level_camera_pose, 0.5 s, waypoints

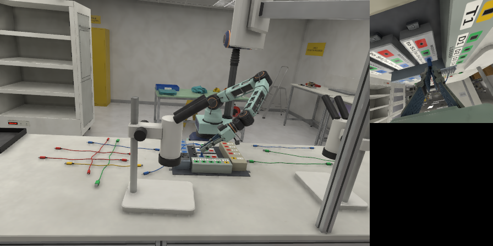R 145 521 1184, -75 66 -6, 8 0 -100, 7. Base. Camera 606, 2 31 95, 100 -8 0
R536630546425566494508500400007 B500500500

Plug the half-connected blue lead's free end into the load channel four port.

R536630546425566494508500400024
